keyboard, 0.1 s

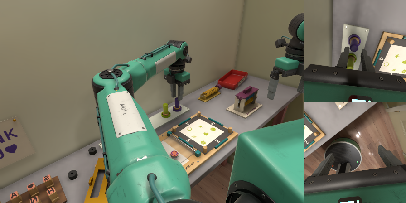R 427 341 584, 0 100 0, 97 0 24, 110. L 78 433 769, 0 100 0, 62 0 -78, 30. Camera 518, -4 51 86, 100 7 0

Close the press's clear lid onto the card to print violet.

L> a10 r2 s20
